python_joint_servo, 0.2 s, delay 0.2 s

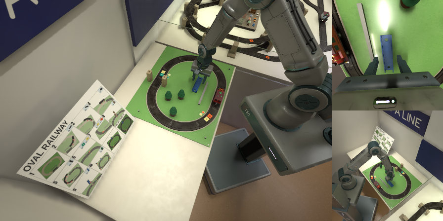R joints 56 47 -7 116 16 18 -126, 263 -390 853, -1 0 -100, 76 -65 -1, 52. Torso joints 614. Base. Camera 652 192 1617, -16 -48 -86, -96 28 2
arm.servo_j([0.978, 0.814, -0.131, 2.031, 0.281, 0.319, -2.199])
arm.gripper.move(0.052)
torso.move(0.614)
base.move(0.000, 0.000, 0.000)

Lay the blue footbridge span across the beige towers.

arm.servo_j([0.979, 0.819, -0.129, 2.030, 0.282, 0.313, -2.198])
